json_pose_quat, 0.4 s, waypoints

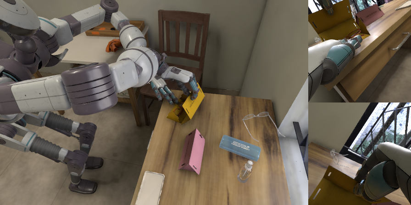R 824 15 889, 37 -19 -91, 81 -41 41, 0, tips 22 48 153, 30 67 155, 5 67 154. L 656 157 707, 6 -33 -94, -70 65 -28, 35, tips 73 -128 91, 37 -178 119, 6 -190 126. Base. Camera 766 -667 1548, -12 69 -71, 99 8 -10
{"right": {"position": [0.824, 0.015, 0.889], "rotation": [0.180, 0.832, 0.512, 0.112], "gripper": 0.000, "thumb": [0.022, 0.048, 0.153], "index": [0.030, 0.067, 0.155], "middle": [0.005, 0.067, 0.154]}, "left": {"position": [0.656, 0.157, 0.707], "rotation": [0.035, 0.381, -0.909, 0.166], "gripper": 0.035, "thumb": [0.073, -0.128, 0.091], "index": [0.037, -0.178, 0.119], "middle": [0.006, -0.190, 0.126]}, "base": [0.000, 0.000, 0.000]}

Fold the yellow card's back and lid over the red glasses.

{"right": {"position": [0.834, 0.012, 0.886], "rotation": [0.099, 0.845, 0.522, 0.065], "thumb": [0.022, 0.047, 0.153], "index": [0.030, 0.067, 0.154], "middle": [0.006, 0.068, 0.154]}, "left": {"position": [0.654, 0.158, 0.696], "rotation": [0.056, 0.391, -0.909, 0.136], "gripper": 0.020, "thumb": [0.072, -0.128, 0.091], "index": [0.037, -0.177, 0.119], "middle": [0.002, -0.169, 0.144]}}
